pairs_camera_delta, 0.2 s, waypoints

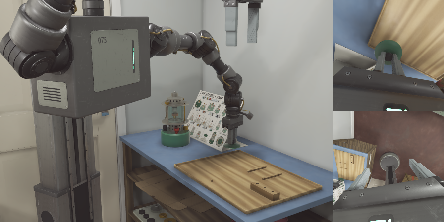R 159 -151 770, 2 97 23, -53 21 -82, 110. L 317 143 1777, 2 97 23, -70 18 -69, 20. Base. Camera 639, -2 -97 -23

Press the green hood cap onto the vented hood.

R: position x=-1 y=+0 z=+0 | L: position x=-38 y=-49 z=+21 rotation rx=-0.2 ry=-0.1 rz=+0.1 grip=-20 | base forward=+0 left=+0 turn_left=+0.0
